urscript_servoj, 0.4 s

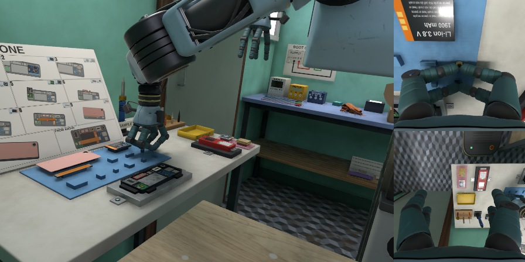R joints -9 126 16 130 122 -72 -47, 355 -271 1122, 0 0 -100, 0 100 0, 112, tips 19 -66 131, 19 66 131, -19 66 131, -19 -66 131. L joints 56 13 -77 66 -120 82 -39, 495 54 830, -5 0 -100, 0 -100 0, 2, tips 19 9 109, 19 -9 109, -19 -6 108, -19 6 108. Torso joints 775. Base. Camera -9 659 1119, 49 -83 -26, -84 -53 11
servoj([-0.1487, 2.1987, 0.2850, 2.2748, 2.1216, -1.2519, -0.8181]) # right
rq_move(0) # right
set_thumb([0.019, -0.066, 0.131]) # right
set_index([0.019, 0.066, 0.131]) # right
set_middle([-0.019, 0.066, 0.131]) # right
set_ring([-0.019, -0.066, 0.131]) # right
servoj([0.9755, 0.2333, -1.3384, 1.1521, -2.0923, 1.4382, -0.6813]) # left
rq_move(251) # left
set_thumb([0.019, 0.009, 0.109]) # left
set_index([0.019, -0.009, 0.109]) # left
set_middle([-0.019, -0.006, 0.108]) # left
set_ring([-0.019, 0.006, 0.108]) # left
set_torso([0.775])
set_base([0.000, 0.000, 0.0000])

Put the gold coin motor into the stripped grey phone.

servoj([-0.1481, 2.1992, 0.2858, 2.2759, 2.1221, -1.2518, -0.8168]) # right
servoj([0.9750, 0.3397, -1.3270, 1.3335, -2.0787, 1.4924, -0.6221]) # left
rq_move(255) # left
set_thumb([0.019, 0.005, 0.107]) # left
set_index([0.019, -0.004, 0.106]) # left
set_middle([-0.019, -0.004, 0.106]) # left
set_ring([-0.019, 0.003, 0.106]) # left
set_base([0.000, 0.000, -0.0001])
